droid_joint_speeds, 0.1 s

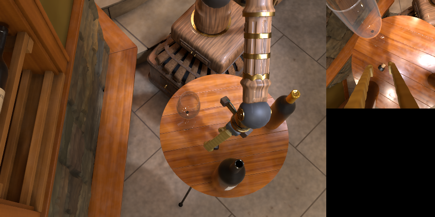R joints -44 17 108 -15 57 -34, 590 449 1002, 13 -17 -98, -99 6 -14, 62. Camera 990 540 2320, -25 -23 -94, -67 74 0

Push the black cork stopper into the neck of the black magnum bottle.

[0.10, -0.01, -0.02, 0.26, -0.03, 0.47, 0.55]
